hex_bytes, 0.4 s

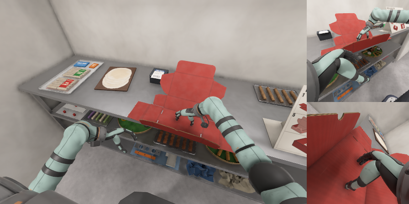R 159 567 419, 2 100 5, -87 -1 50, 68, tips 11 -2 104, 18 80 105, 3 78 105. L -114 513 258, 57 74 -35, -53 1 -85, 56, tips 14 -9 106, 19 -76 105, 3 -78 111. Base. Head 19 41. Camera 1441, -1 70 71, 100 2 0

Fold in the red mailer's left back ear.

8008008008008008002D78008008008008008008008008007E37EE7E77F67E97F79688157897E57F886280680D8577DA800800800800800
